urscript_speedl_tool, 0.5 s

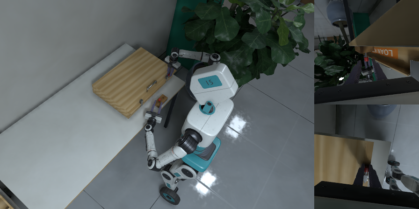R 323 1611 1445, 0 100 1, 78 0 -62, 16. L 233 1659 1171, 27 0 96, -96 0 27, 40. Base. Camera 2528, 11 82 57, 99 -13 0

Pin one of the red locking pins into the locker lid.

speedl(in_tool([-0.013, -0.001, 0.000, 0.00, 0.00, 0.00]), a=5) # right
rq_move(255) # right
speedl(in_tool([0.000, 0.000, 0.000, 0.00, 0.00, 0.00]), a=5) # left
rq_move(176) # left
set_base([0.000, 0.000, 0.000])
